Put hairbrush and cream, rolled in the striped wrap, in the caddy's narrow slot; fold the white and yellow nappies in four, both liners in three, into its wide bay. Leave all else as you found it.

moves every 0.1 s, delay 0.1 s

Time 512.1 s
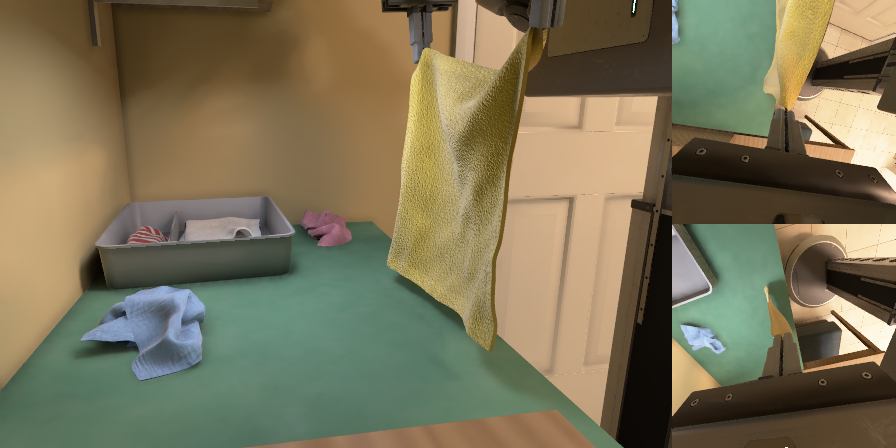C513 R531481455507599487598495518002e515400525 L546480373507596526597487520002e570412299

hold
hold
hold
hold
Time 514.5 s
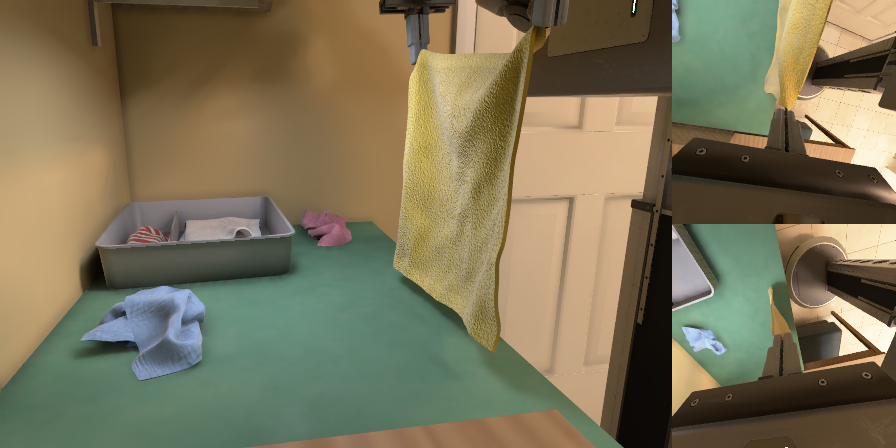C513 R530482458507599487598495518002e515400527 L546480371507596526597487520002e571412298

hold
hold
hold
hold
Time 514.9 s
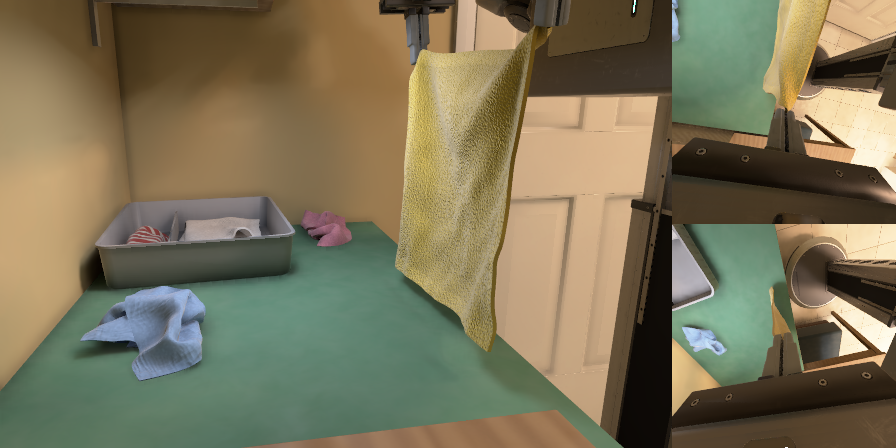C513 R530482458507599487598495518002e515400527 L546480371507596526597487520002e572412298

hold
hold
hold
hold
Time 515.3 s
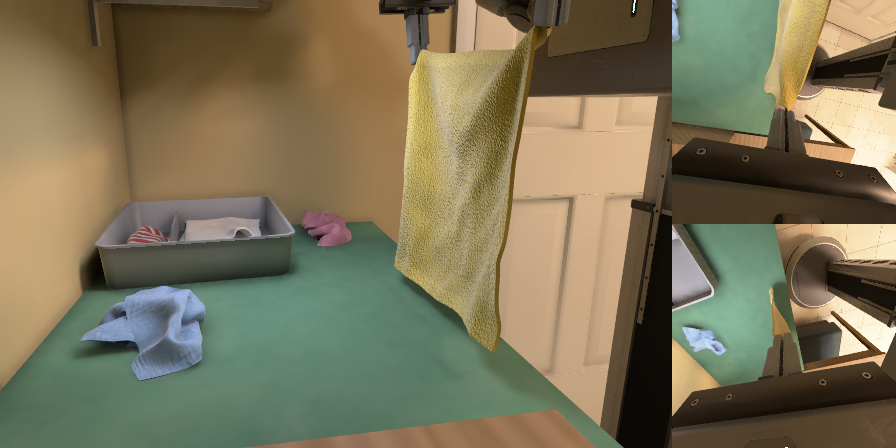C513 R530482458507599487598495518002e515400527 L546480371507596526597487520002e571412298

hold
hold
hold
hold
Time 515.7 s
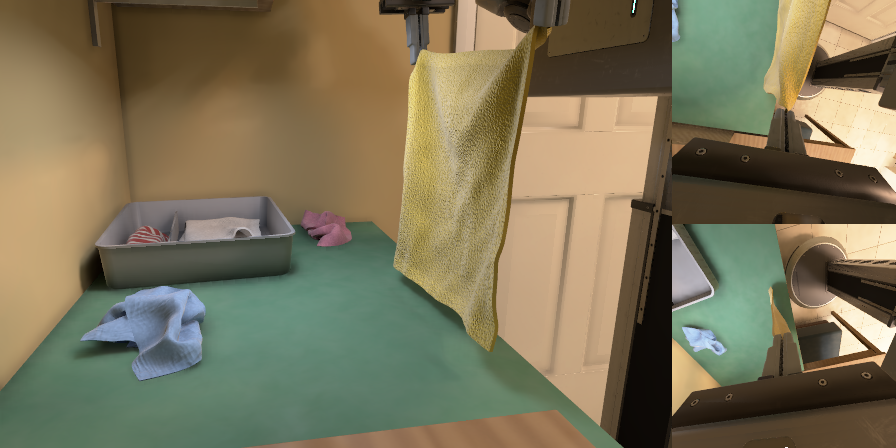C513 R530482458507599487598495518002e515400527 L546480371507596526597487520002e571412298

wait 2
R502500500501499499500 L502501500500500499500
R505501500501499498500 L505503499501500498500
R509502499501499496500 L509505499501501497500e504502498
R511502499501500495500 L512506498501501496500
R512502499501500494500 L513506498501501495500
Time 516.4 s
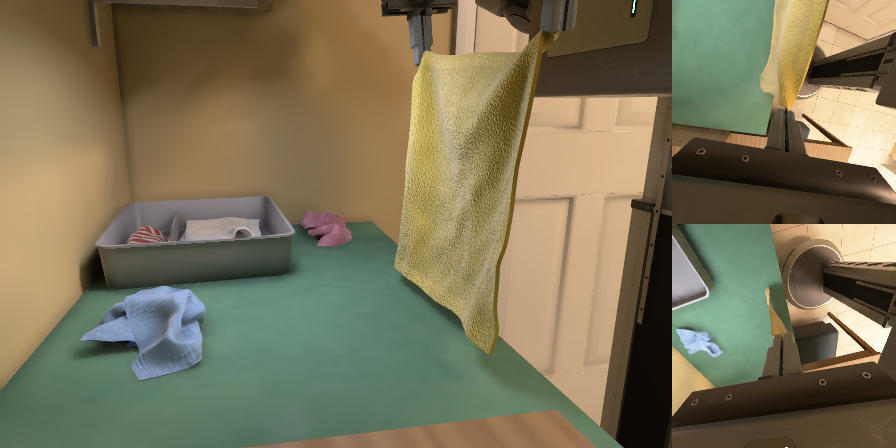C513 R532482457511599488598491519002e515401527 L548481371510596527597484520002e572413297

R512502499501499494500 L513506498501501495500
R513503499501499494500 L513506498501501495500
R512503498501499495500 L512506498501501495500
R510504498501499495500 L510507497501501496500
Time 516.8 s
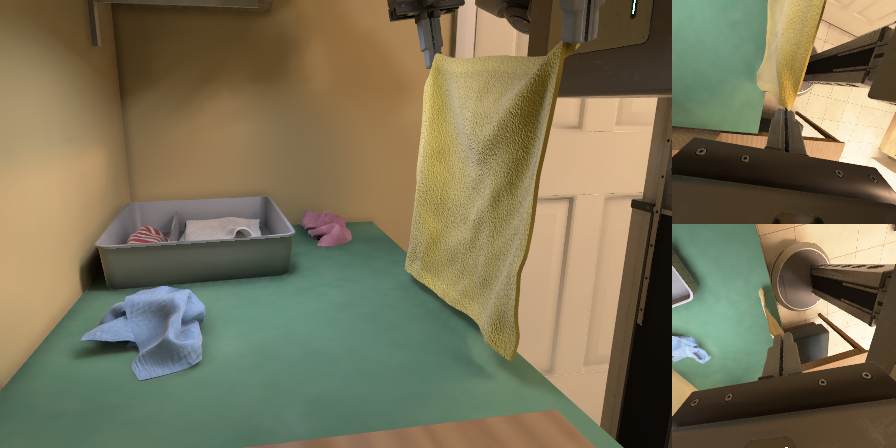C513 R537483457518598490597484519002e513403526 L553484370517595528596478518002e573415296

R507505497 L507508497500501497500
R501507496500500499500e497502495 L502508495500500499500
R496509495499500502500 L496509494499500501500
R492509494499500503500 L492509493499499503500
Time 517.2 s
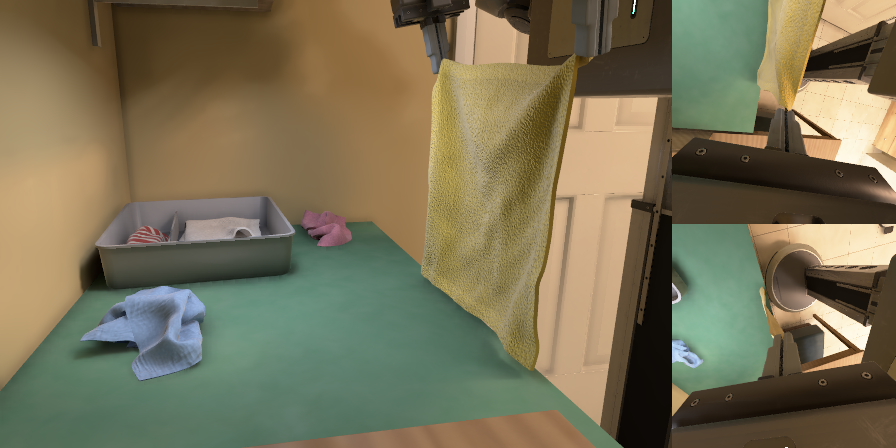C513 R539486456521597491596481520002e512404523 L555487369520594528595475518002e574418295

R490509494499500503500 L490510493499500504500
R486509494499501504500 L486509494499499505500
R481508495499501506500 L481508495499499506500
R477507495499501507500 L477507495499499506500
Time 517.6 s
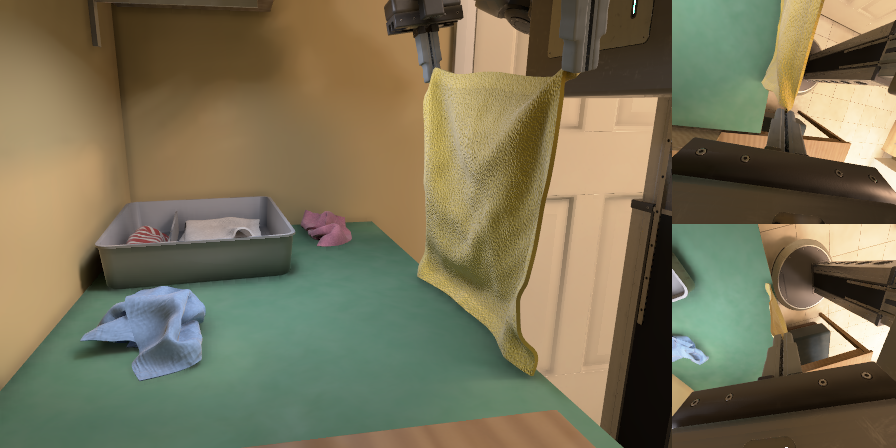C513 R534489453517598489597486519002e511406521 L551490366514595527596480519002e574420294

R476507495499500507500 L476507495499500507500
R475507495499500507500 L475507495499500507500e495501502
R475508495499500507500 L475508495499499507500
R475510495498500507500 L475510495498499507500
